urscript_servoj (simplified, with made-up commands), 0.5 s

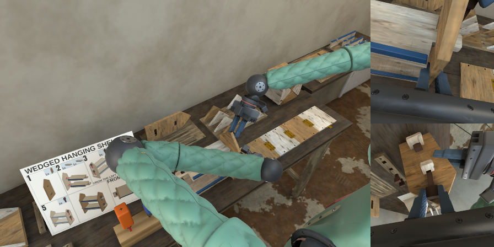R joints 92 57 -106 122 114 -50 -34, 607 -127 237, -17 60 -78, -98 0 21, 24. L joints 81 12 -117 128 -159 102 123, 552 -102 127, 78 0 -62, -1 -100 -1, 12. Torso joints 787. Base. Camera 97 416 1045, 59 -36 -72, -54 -84 -3
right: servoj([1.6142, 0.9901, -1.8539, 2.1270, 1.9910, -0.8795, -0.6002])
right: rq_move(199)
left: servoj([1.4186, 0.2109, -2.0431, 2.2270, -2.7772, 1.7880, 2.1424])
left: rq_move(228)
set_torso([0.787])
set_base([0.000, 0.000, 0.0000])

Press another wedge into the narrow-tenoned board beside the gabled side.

right: servoj([1.5976, 0.9806, -1.8477, 2.1137, 2.0089, -0.8836, -0.6291])
right: rq_move(255)
left: servoj([1.4209, 0.2057, -2.0449, 2.2248, -2.7715, 1.7981, 2.1364])
left: rq_move(255)
set_base([0.000, 0.000, 0.0001])
